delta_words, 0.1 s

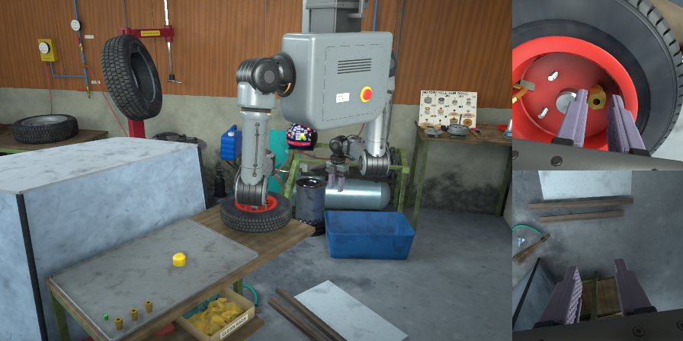R 363 724 1699, 0 100 1, 68 1 -74, 40. L -3 702 1487, 0 100 0, -52 0 -86, 26. Base. Camera 837, 0 35 94, 100 1 0

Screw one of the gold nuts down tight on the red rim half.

R right 0 L right 0 ccw 27 close 1 B500500500
